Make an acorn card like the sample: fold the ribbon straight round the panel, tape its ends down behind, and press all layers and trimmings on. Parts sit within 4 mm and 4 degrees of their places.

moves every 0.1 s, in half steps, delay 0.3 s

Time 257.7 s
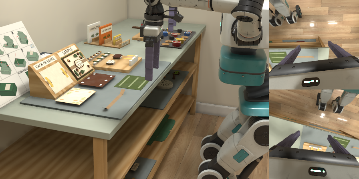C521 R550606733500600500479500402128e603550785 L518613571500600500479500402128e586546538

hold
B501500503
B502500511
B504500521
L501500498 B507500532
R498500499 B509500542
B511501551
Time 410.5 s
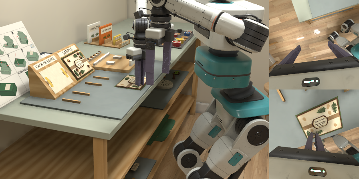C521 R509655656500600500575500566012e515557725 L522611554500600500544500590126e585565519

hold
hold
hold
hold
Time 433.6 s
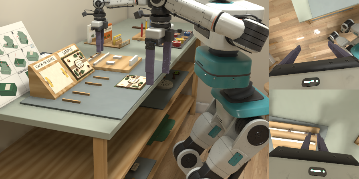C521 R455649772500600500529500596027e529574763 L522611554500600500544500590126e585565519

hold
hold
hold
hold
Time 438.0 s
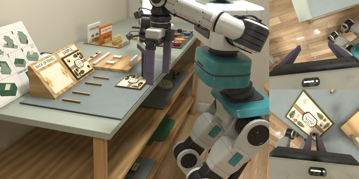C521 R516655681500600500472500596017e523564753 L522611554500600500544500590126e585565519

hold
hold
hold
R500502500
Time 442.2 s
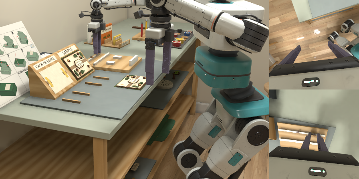C521 R452649762500600500530500595027e527574760 L522611554500600500544500590126e585565519

hold
hold
hold
hold
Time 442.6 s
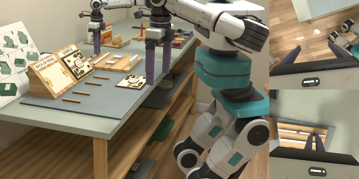C521 R452649762500600500530500595012e527574760 L522611554500600500544500590126e585565519

hold
R500488500500498500500
R503478495500492500500e502484501
R511478468500466500500e512476508
R524486438500436500500e518482518
R531496417500414500500e517492519
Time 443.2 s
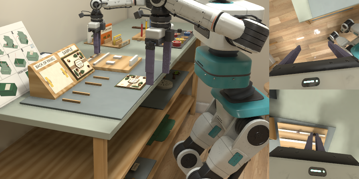C521 R452648762500600500529500596012e527574760 L522611554500600500544500590126e585565519

R536500404500400500500e512492512
R538504399500396500500
R537502398499396497500
R537502398499394497500
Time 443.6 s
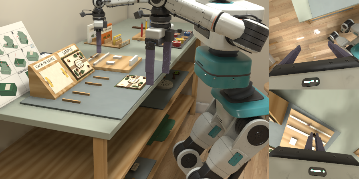C521 R456645750500600500486500599012e530570763 L522611554500600500544500590126e585565519

R538504399499394497500
R537502400498394499500e486492482
R537502400498394499500
R537502398498396499500
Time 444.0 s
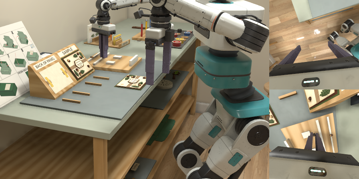C521 R464645728500600501419499559012e530569763 L522611554500600500544500590126e585565519

R537504398498396499500
R537504398500394500500
R537504400500394500500e469494449
R537502400500394500500e469496445
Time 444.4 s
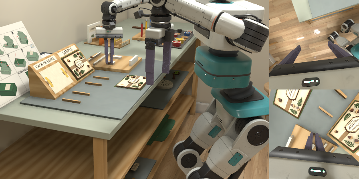C521 R473646706500600500402500482012e526568758 L522611554500600500544500590126e585565519

R537502400498396499500e469500440
R536504399498396499500e470502434
R534504403500398500500e473502431
R529510423500418500500
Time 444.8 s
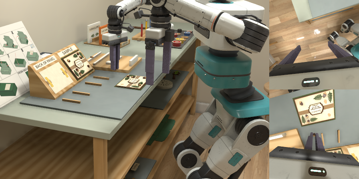C521 R481646684499600500445500416012e519567747 L522611554500600500544500590126e585565519

R520514445498442499500
R510518471498468499500
R503518490
R500512500
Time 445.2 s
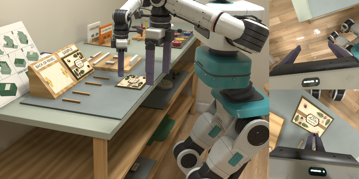C521 R488647665500600501509501400012e513568733 L522611554500600500544500590126e585565519

hold
hold
hold
R501510503
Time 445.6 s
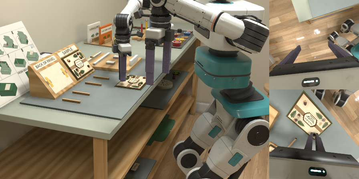C521 R490651659500600500528500404012e512570730 L522611554500600500544500590126e585565519

R501520503
R499520502
R500510500
R500504500
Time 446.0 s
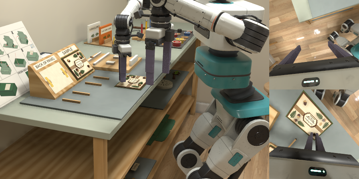C521 R490653660500600500528500404012e512571730 L522611554500600500544500590126e585565519

hold
hold
hold
R500500500500500500510
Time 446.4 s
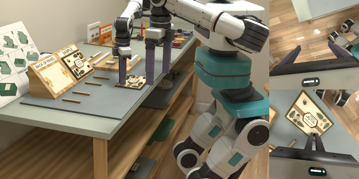C521 R490655660500600500528500404012e512572730 L522611554500600500544500590126e585565519

R500500500500500500505
hold
hold
hold
hold
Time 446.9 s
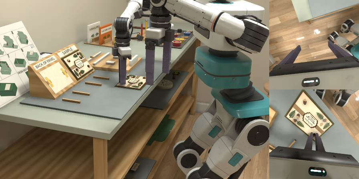C521 R490655660500600500528500404018e512572730 L522611554500600500544500590126e585565519

R500496500
R500492500
R500490500
hold
R500498500500500500483
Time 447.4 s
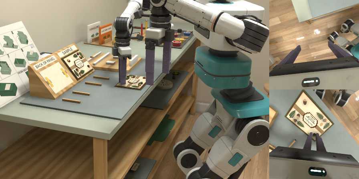C521 R490654660500600500528500404017e512572730 L522611554500600500544500590126e585565519

hold
hold
hold
hold
hold
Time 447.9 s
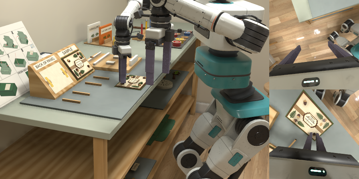C521 R490653660500600500528500404017e512571730 L522611554500600500544500590126e585565519

R500504500
R500512500
R500516500
hold
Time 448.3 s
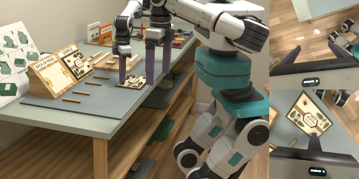C521 R490653660500600500528500404000e512571730 L522611554500600500544500590126e585565519

hold
hold
R500498500
R499484502500504500527
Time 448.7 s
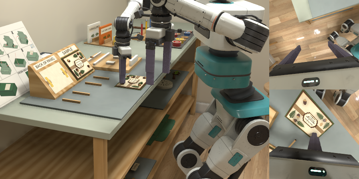C521 R490654660500600500528500404000e512572730 L523611554500600500544500590126e585565519

R490472515500522500500
R482468536500546500500
R468476560500574500500e516482541
R461486576500596500500e518488549
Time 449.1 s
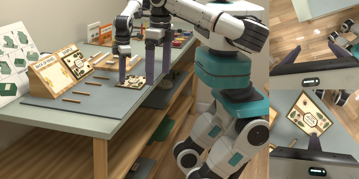C521 R489652660500600500525500403000e512571731 L522611554500600500544500590126e585565519

R454492585500606500500e520492550
R455494587500608500500e520496545
R456494585500608500500e520496541
R454492585500608500500e520496536
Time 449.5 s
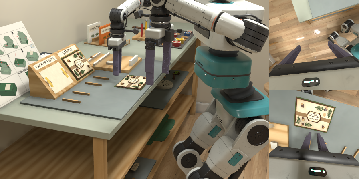C521 R482647674500600500465500406027e515568739 L522611554500600500544500590126e585565519

R454492585500608500500e518496531
R456494585500608500500
R456494585502608501500
R456494585502608501500
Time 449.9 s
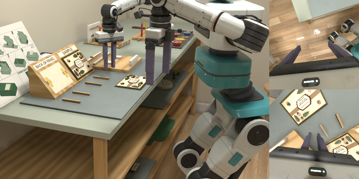C521 R472646693500600500408500462027e520567749 L523611554500600500544500590126e586565519

R454492585500608500500
R454492585500608500500
R456494585502610501500e500496500
R456494585502608501500
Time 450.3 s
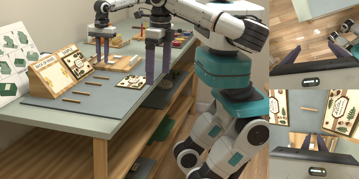C521 R462644712500600500409500542027e523568754 L522611554500600500544500590126e585565519

R454492585502608501500
R458496582500604500500
R463502567502586501500
R474510549502564501500
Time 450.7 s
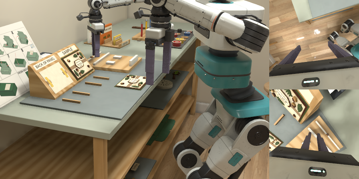C521 R452643731500600499470501595027e524568755 L523611554500600500544500590126e585565519

R485516526502534501500
R496516509
R498510499
hold
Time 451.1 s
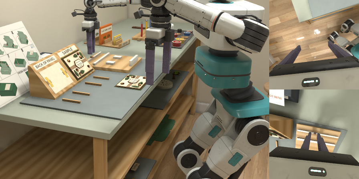C521 R446644744500600499528500596027e520571750 L522611554500600500544500590126e585565519

hold
hold
R500508500
R499518502
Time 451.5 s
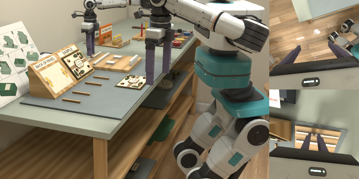C521 R445646744500600500529500596027e520572750 L522611554500600500544500590126e585565519

R499516502
R500508500
hold
R500500500500500500481
R500500500
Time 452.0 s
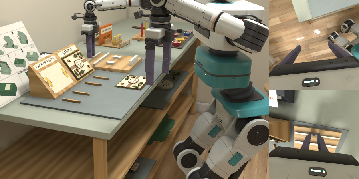C521 R445648745500600500529500596027e520573750 L522611554500600500544500590126e585565519

hold
hold
hold
hold
